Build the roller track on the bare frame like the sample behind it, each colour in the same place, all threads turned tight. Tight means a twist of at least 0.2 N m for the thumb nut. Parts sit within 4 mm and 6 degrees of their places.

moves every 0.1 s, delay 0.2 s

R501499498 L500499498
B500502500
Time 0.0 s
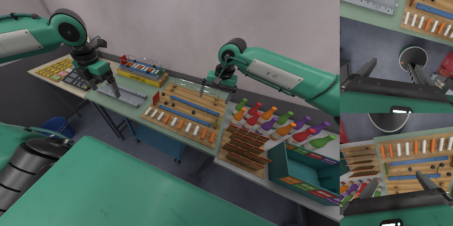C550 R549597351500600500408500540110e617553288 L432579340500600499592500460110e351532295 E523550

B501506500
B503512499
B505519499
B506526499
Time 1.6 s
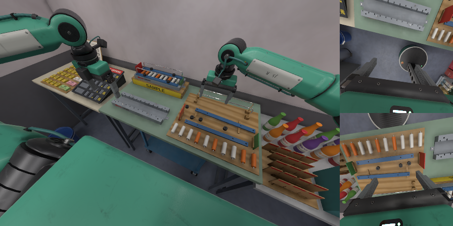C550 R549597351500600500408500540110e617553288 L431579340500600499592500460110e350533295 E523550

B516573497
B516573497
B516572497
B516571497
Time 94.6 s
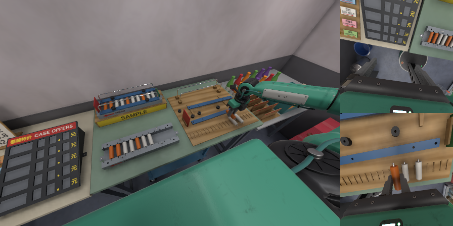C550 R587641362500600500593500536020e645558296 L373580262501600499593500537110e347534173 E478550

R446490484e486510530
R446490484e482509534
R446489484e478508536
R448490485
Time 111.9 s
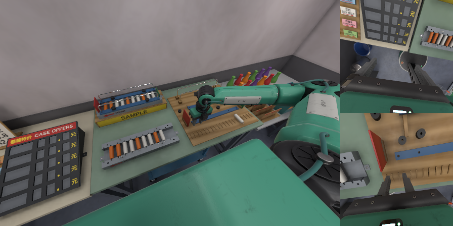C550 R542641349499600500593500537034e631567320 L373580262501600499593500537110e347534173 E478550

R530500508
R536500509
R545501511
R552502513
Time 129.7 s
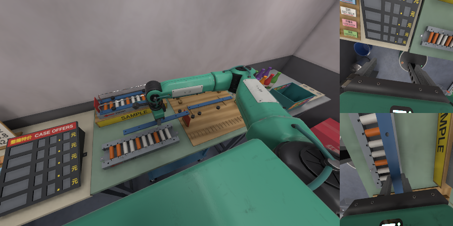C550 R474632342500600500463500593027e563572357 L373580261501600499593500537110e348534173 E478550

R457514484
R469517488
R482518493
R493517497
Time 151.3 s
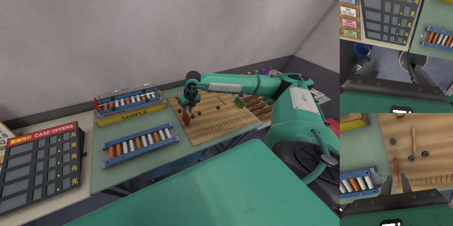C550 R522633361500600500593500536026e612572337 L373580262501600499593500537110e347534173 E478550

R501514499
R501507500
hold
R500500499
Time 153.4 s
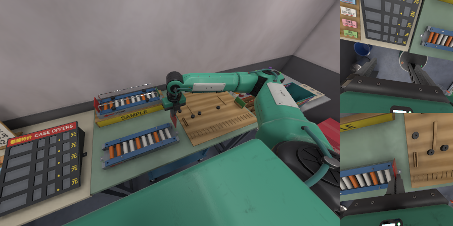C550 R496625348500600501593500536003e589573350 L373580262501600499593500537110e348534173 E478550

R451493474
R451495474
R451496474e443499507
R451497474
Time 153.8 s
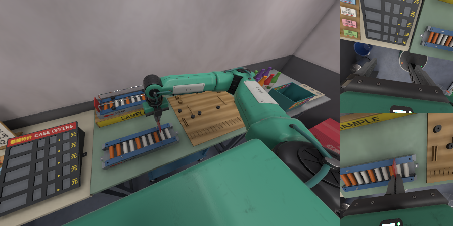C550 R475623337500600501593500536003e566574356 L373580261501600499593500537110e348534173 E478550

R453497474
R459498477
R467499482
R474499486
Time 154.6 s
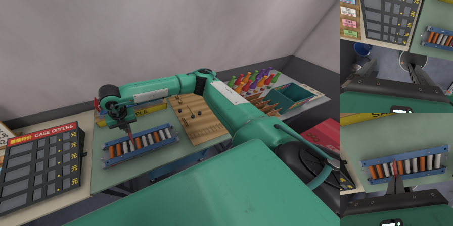C550 R442622321500600501593500536003e529575354 L374580261501600499593500537110e348534173 E478550

R451503474
R452504474
R455506476
R464511481
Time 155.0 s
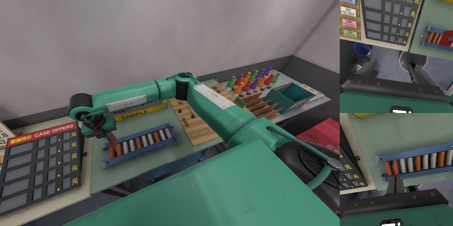C550 R422624310500600500593499536003e508575346 L374580262501600499593500537110e348534173 E478550

R475515486
R487516492
R496514497
R501508500
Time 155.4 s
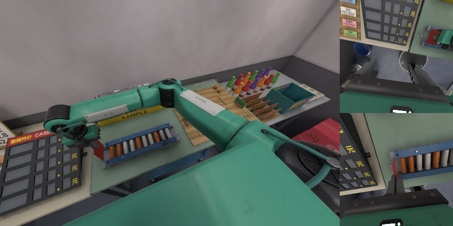C550 R410630304500600501593500536003e497577338 L374580262501600499593500537110e349534173 E478550

hold
hold
hold
hold
hold
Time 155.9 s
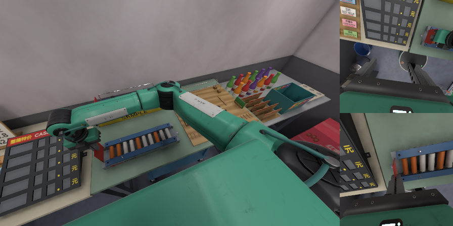C550 R410632304500600501593500536003e497578338 L374580262501600499593500537110e348534173 E478550

R502499500
hold
R502498500
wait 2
R501502500500500499500
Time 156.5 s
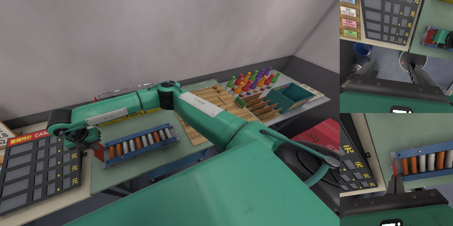C550 R410632305500600501593500536003e497578338 L374580262501600499593500537110e348534173 E478550

R501505500
R501504499
hold
hold
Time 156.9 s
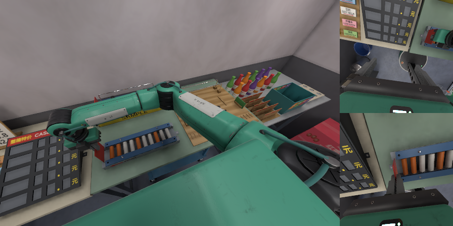C550 R410634305501600501593499536003e496579338 L374580262501600499593500537110e348534173 E478550

R501501499
R501503500
R501504500
R501503500
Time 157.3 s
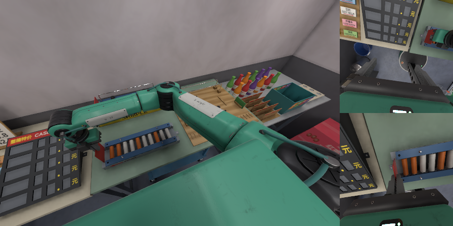C550 R410635305501600501593499536003e496579338 L374580262501600499593500537110e348534173 E478550

hold
R501500499500500500500
hold
hold
R502504500
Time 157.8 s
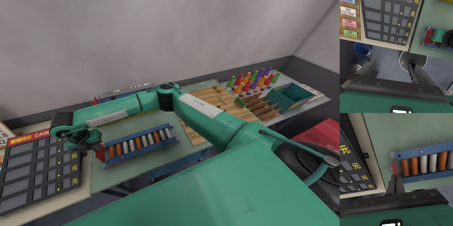C550 R409636305501600500593499536003e496580337 L374580262501600499593500537110e348534173 E478550

R502509500
R501511500
R501510499
R501506499
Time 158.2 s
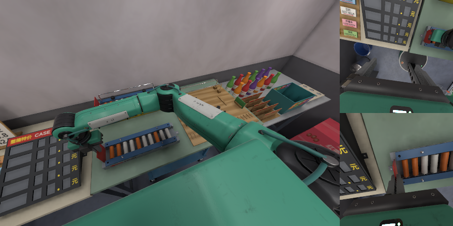C550 R410639305501600500593499536003e496582337 L374580262501600499593500537110e348534173 E478550

hold
hold
R502499499500500500513
hold
hold
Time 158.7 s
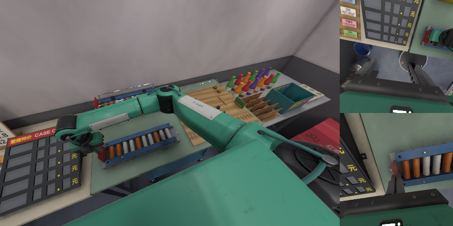C550 R409641305501600500593499536003e496583337 L374580262501600499593500537110e348534173 E478550

R501499500
R501498500
R501492499
R502485499500500501500
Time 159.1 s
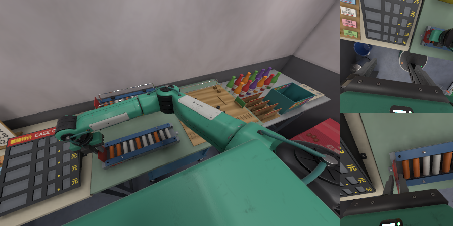C550 R410641305501600500593499536016e496583337 L374580262501600499593500537110e348534173 E478550

R506477501
R513472505501500501507
R526477511
R539487516500500500503
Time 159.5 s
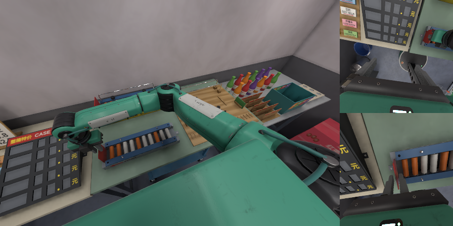C550 R411634305500600500593500536016e499578340 L374580262501600499593499537110e348534173 E478550

R548494521
R552496523
R553497523
R553497522
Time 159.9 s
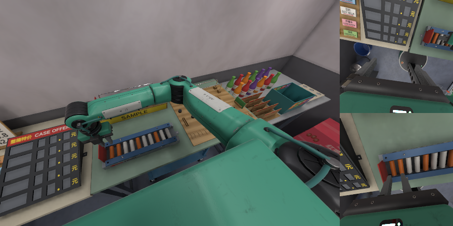C550 R430629314499600501593500536026e516577349 L374580262501600499593499537110e348534173 E478550

R552498522
R552498522
R553498522
R553498522
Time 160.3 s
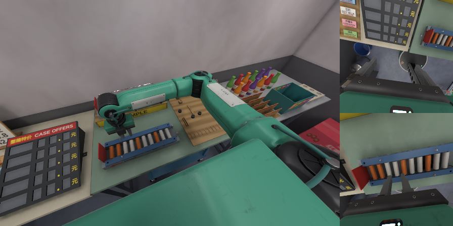C550 R449628322499600501593500536026e539576355 L374580262501600499593499537110e348534173 E478550

R552499523
R552499523
R552499522
R552499522
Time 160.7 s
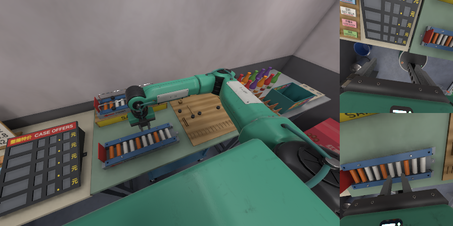C550 R470628332500600501593500536026e563575356 L373580262501600499593499537110e348534173 E478550

R553500522
R553500523
R552500523
R552500523
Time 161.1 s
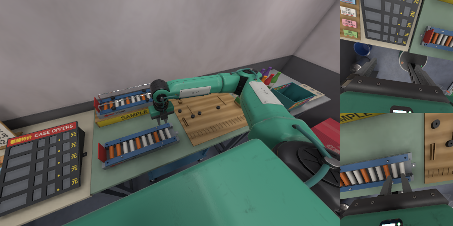C550 R492628341500600501593500536026e588573351 L373580262501600499593499537110e348535173 E478550

R552501522
R552502522e545489474
R552502522
R552501522
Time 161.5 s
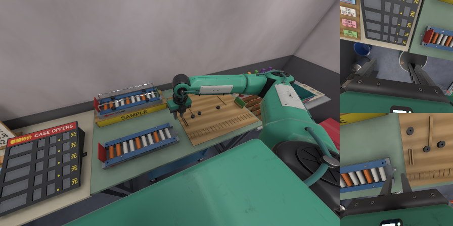C550 R514628351500600501593500536026e609570340 L373580262501600499593499537110e347534173 E478550

R551502522
R551502523
R552502523500500500500
R552503522
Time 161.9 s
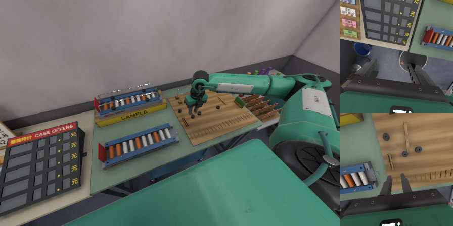C550 R535629361500600501593500536026e624567327 L373580262501600499593500537110e347535173 E478550

R551503522
R551503522500500500500
R551503522
R551504522
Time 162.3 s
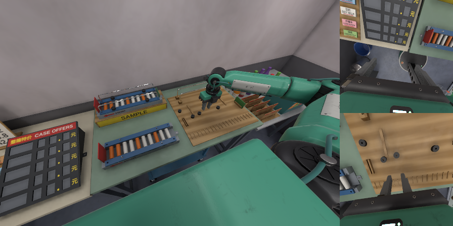C550 R557631370500600501593500536026e634564316 L373580262501600499593500537110e347535173 E478550

R551505522
R551505522
R551505522
R551505522
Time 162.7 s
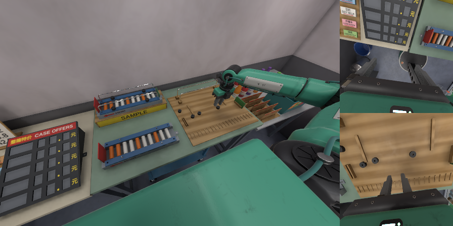C550 R578633380499600500593501536026e639563309 L373580262501600499593500537110e347535173 E478550

R551505522
R551505522500500499500
R551506522
R550506522
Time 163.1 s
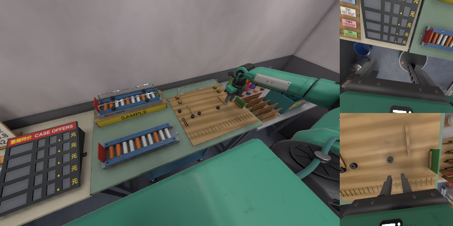C550 R600636390499600500593501536026e640562307 L373580262501600499593500537110e347534173 E478550

R547506520e496502508
R541505518e494501510
R530502513
R518501507
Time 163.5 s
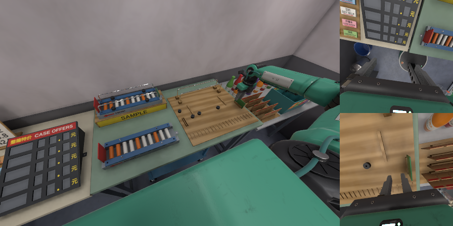C550 R620639399500600500593500536026e638563310 L373580262501600499593500537110e347534173 E478550

R508500503
hold
R500499499
hold
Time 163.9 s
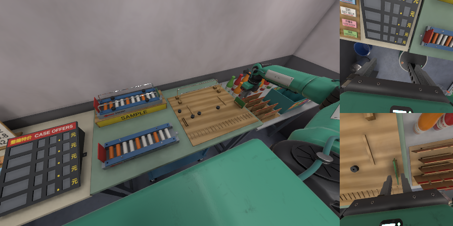C550 R627640402500600500593500536026e637564311 L373580262501600499593500537110e347535173 E478550

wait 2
R499499498
R498499498
hold
R499498499
